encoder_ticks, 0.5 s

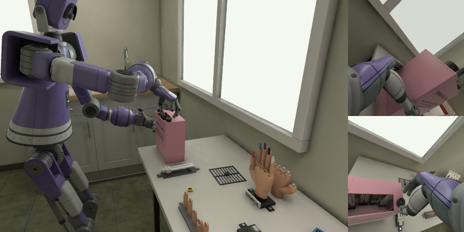R joints 87 26 -85 105 40 -98 98, 490 -52 255, 0 0 -100, 93 -37 0, 38, tips 15 20 124, 24 73 126, 6 73 125, -10 40 66. L joints 20 9 4 65 105 -53 -19, 493 109 113, 15 -98 -8, -99 -15 0, 96, tips 15 17 120, 21 -109 123, 4 -101 125, -12 -101 121. Torso joints 525. Base. Camera 336 -1073 607, 16 93 -33, 99 -17 0
3034,2345,1076,3248,2507,936,3158,38,15,20,124,24,73,126,6,73,125,-10,40,66,2271,2150,2099,2790,3248,1451,1828,96,15,17,120,21,-109,123,4,-101,125,-12,-101,121,525,0,0,2048

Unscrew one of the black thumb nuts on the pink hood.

3010,2337,1066,3231,2484,942,3178,38,15,20,124,24,74,126,6,73,125,-10,40,66,2270,2150,2099,2790,3248,1450,1829,82,15,-15,126,21,-91,128,4,-89,126,-12,-95,122,525,0,0,2048
